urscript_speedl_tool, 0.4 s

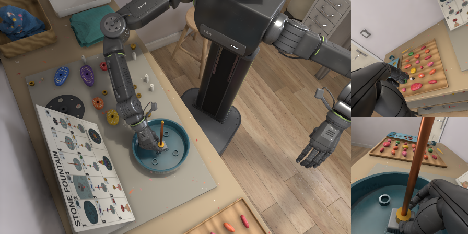R 10 1009 421, 48 87 8, 19 -1 -98, 9, tips 11 25 104, 13 54 104, 6 38 53, -8 36 47, -18 35 43. L 444 743 312, 0 100 0, 56 0 83, 81, tips 13 10 103, 18 -89 104, 3 -90 105, -11 -90 102, -24 -88 86. Base. Camera 1068, 6 88 48, 100 -7 0

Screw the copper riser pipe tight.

speedl(in_tool([0.000, -0.002, -0.002, -0.13, 0.00, 0.21]), a=5) # right
rq_move(255) # right
set_thumb([-0.001, -0.014, 0.005]) # right
set_index([-0.001, 0.012, 0.006]) # right
set_middle([0.000, 0.000, 0.000]) # right
set_ring([0.000, 0.000, 0.000]) # right
set_little([-0.001, 0.002, -0.003]) # right
speedl(in_tool([0.000, -0.001, 0.000, 0.00, 0.00, 0.00]), a=5) # left
rq_move(0) # left
set_thumb([0.000, 0.000, 0.000]) # left
set_index([0.000, 0.000, 0.000]) # left
set_middle([0.000, 0.000, 0.000]) # left
set_ring([0.000, 0.000, 0.000]) # left
set_little([0.000, 0.000, 0.000]) # left
set_base([0.000, 0.000, 0.000])
